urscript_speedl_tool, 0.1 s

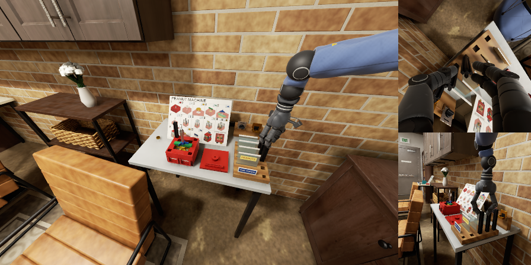R 355 443 508, 0 100 0, -86 0 -51, 32, tips 0 -28 176, 15 26 178, -15 26 178. Base. Head 4 37. Camera 585, -1 60 80, 100 1 0

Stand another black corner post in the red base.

speedl(in_tool([0.000, 0.000, 0.000, 0.00, 0.00, 0.00]), a=5)
rq_move(202)
set_thumb([0.000, 0.000, 0.000])
set_index([0.000, 0.000, 0.000])
set_middle([0.000, 0.000, 0.000])
set_base([0.000, 0.000, 0.00])
set_head([0.00, 0.00])
